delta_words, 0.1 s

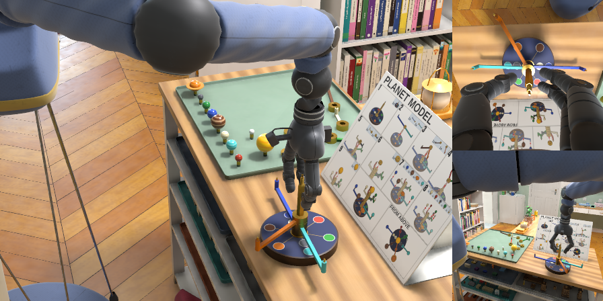R 153 915 1289, -2 100 0, -21 0 98, 42, tips 0 -32 176, 15 32 178, -15 32 177. Base. Camera 1047, 0 53 85, 100 1 0

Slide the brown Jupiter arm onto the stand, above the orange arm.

R right 2 up 48 away 9 ccw 1 close 1t500500500i500500500m500499500 B500500500
